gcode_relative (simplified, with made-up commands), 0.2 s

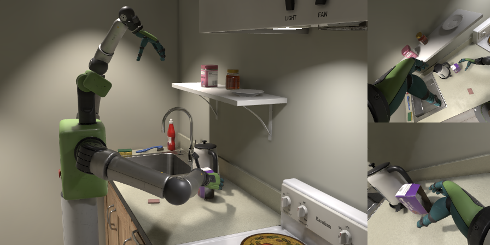R 584 -1 105, 2 83 -55, 100 0 3, 96, tips 15 -9 124, 21 103 125, 4 103 125, -12 104 122, -28 102 103. L 359 155 679, 0 0 -100, -100 -3 0, 96, tips 15 12 123, 21 -106 124, 4 -106 125, -13 -107 122, -28 -104 102. Camera -42 -1667 738, 29 94 -19, 96 -29 0

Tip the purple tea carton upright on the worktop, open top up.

T1 G91 G1 X8.1 Y-2.0 Z4.2 A1.8 B-0.5 C-1.7 S95.9
